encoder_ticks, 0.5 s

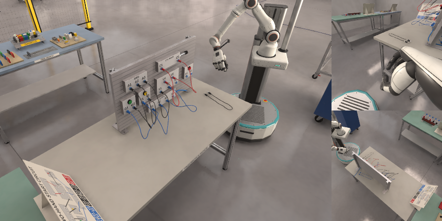R joints 79 36 114 29 76 -123, 292 -316 44, 3 55 -83, 100 -5 0, 10, tips 25 44 155, 25 90 157, 9 62 105, -14 57 94, -30 55 85. Torso joints 531. Base. Camera 2267 -308 1093, -75 -22 -63, -29 96 1
2947,2453,3351,2378,2910,651,10,25,44,155,25,90,157,9,62,105,-14,57,94,-30,55,85,531,0,0,2048

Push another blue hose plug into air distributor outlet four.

2948,2453,3350,2378,2911,651,10,25,44,155,25,89,156,9,62,105,-14,57,94,-30,55,84,531,-66,-149,2163
